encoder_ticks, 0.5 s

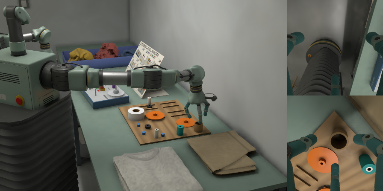R joints 89 68 -101 47 -112 87 -12, 480 -695 87, 9 -11 -99, -83 54 -14, 74, tips 0 -45 146, 39 23 147, -39 23 146. L joints 92 45 -88 81 -127 114 -17, 566 317 161, 0 0 -100, 96 -26 0, 120, tips 0 68 147, 59 -34 146, -59 -34 147. Torso joints 369. Base. Camera -1038 -1067 866, 84 37 -40, 41 -91 0
3057,2818,901,2588,774,3041,1912,74,0,-45,146,39,23,147,-39,23,146,3095,2565,1044,2974,606,3346,1856,120,0,68,147,59,-34,146,-59,-34,147,369,0,0,2048

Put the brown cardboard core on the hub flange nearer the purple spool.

3055,2820,902,2587,775,3040,1910,74,0,-45,146,39,23,147,-39,23,146,3097,2566,1045,2978,605,3347,1858,120,0,68,147,59,-34,146,-59,-34,146,369,0,0,2048
